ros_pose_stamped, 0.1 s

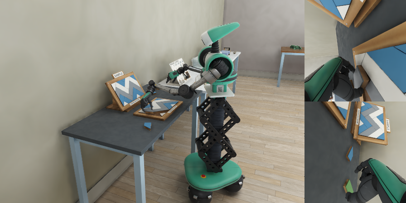R 361 -443 114, 33 -56 -76, 86 50 0, 39, tips 15 9 124, 15 84 126, 7 43 74, -10 40 66, -21 39 59. L 549 131 48, -33 60 -73, -93 -35 13, 28, tips 15 -18 124, 15 -76 125, 6 -45 63, -10 -43 56, -22 -42 51. Base. Camera 402 1898 773, 6 -94 -35, -100 -5 -3
right_pose: {position: {x: 0.3606, y: -0.4435, z: 0.1141}, orientation: {x: 0.469, y: 0.814, z: -0.171, w: 0.298}}
right_gripper: {position: 0.0393}
right_thumb: {thumb_x: 0.0154, thumb_y: 0.0093, thumb_z: 0.1245}
right_index: {index_x: 0.0152, index_y: 0.0841, index_z: 0.1257}
right_middle: {middle_x: 0.0066, middle_y: 0.0431, middle_z: 0.0741}
right_ring: {ring_x: -0.0099, ring_y: 0.0403, ring_z: 0.0663}
right_little: {little_x: -0.0213, little_y: 0.0387, little_z: 0.0592}
left_pose: {position: {x: 0.5492, y: 0.1312, z: 0.0483}, orientation: {x: -0.752, y: 0.550, z: 0.329, w: 0.155}}
left_gripper: {position: 0.0280}
left_thumb: {thumb_x: 0.0146, thumb_y: -0.0177, thumb_z: 0.1245}
left_index: {index_x: 0.0147, index_y: -0.0762, index_z: 0.1254}
left_middle: {middle_x: 0.0061, middle_y: -0.0454, middle_z: 0.0627}
left_ring: {ring_x: -0.0098, ring_y: -0.0429, ring_z: 0.0560}
left_little: {little_x: -0.0219, little_y: -0.0419, little_z: 0.0508}
base: {forward: 0.0000, left: 0.0000, turn_left: 0.000}

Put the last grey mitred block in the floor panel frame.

right_pose: {position: {x: 0.3604, y: -0.4432, z: 0.1141}, orientation: {x: 0.469, y: 0.814, z: -0.171, w: 0.298}}
right_gripper: {position: 0.0398}
right_thumb: {thumb_x: 0.0154, thumb_y: 0.0094, thumb_z: 0.1245}
right_index: {index_x: 0.0145, index_y: 0.0842, index_z: 0.1258}
right_middle: {middle_x: 0.0066, middle_y: 0.0431, middle_z: 0.0742}
right_little: {little_x: -0.0210, little_y: 0.0387, little_z: 0.0593}
left_pose: {position: {x: 0.5482, y: 0.1309, z: 0.0461}, orientation: {x: -0.758, y: 0.543, z: 0.316, w: 0.176}}
left_gripper: {position: 0.0130}
left_thumb: {thumb_x: 0.0161, thumb_y: -0.0368, thumb_z: 0.1211}
left_index: {index_x: 0.0169, index_y: -0.0572, index_z: 0.1218}
left_middle: {middle_x: 0.0061, middle_y: -0.0450, middle_z: 0.0630}
left_ring: {ring_x: -0.0101, ring_y: -0.0424, ring_z: 0.0558}
left_little: {little_x: -0.0213, little_y: -0.0414, little_z: 0.0510}
base: {forward: 0.0000, left: 0.0001, turn_left: 0.000}
